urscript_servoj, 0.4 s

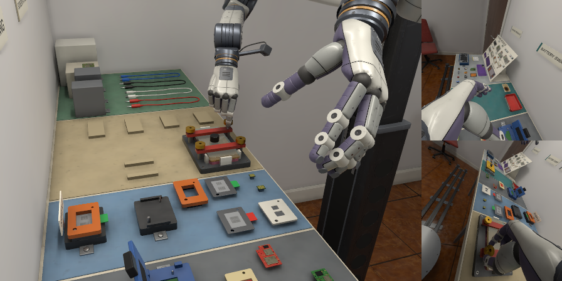R joints 4 48 -56 124 31 -48 -4, 289 -91 68, 0 0 -100, 43 90 0, 9, tips 15 30 124, 15 64 125, 7 45 63, -10 43 56, -22 42 51. L joints -20 64 8 138 14 -88 142, 448 428 306, 70 -12 -70, -3 -99 13, 96, tips 15 12 123, 21 -106 124, 4 -106 125, -13 -107 122, -28 -104 102. Torso joints 901. Base. Camera 674 750 480, -33 -83 -46, -93 36 3
servoj([0.0673, 0.8365, -0.9697, 2.1720, 0.5334, -0.8295, -0.0678]) # right
rq_move(230) # right
set_thumb([0.015, 0.030, 0.124]) # right
set_index([0.015, 0.064, 0.125]) # right
set_middle([0.007, 0.045, 0.063]) # right
set_ring([-0.010, 0.043, 0.056]) # right
set_little([-0.022, 0.042, 0.051]) # right
servoj([-0.3426, 1.1121, 0.1396, 2.4005, 0.2507, -1.5428, 2.4791]) # left
rq_move(0) # left
set_thumb([0.015, 0.012, 0.123]) # left
set_index([0.021, -0.106, 0.124]) # left
set_middle([0.004, -0.106, 0.125]) # left
set_ring([-0.013, -0.107, 0.122]) # left
set_little([-0.028, -0.104, 0.102]) # left
set_torso([0.901])
set_base([0.000, 0.000, 0.0000])

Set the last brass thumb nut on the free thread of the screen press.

servoj([0.0652, 0.8309, -0.9737, 2.1550, 0.5317, -0.8169, -0.0743]) # right
rq_move(255) # right
set_thumb([0.016, 0.042, 0.121]) # right
set_index([0.017, 0.052, 0.122]) # right
set_little([-0.021, 0.041, 0.051]) # right
set_base([0.000, 0.000, -0.0001])
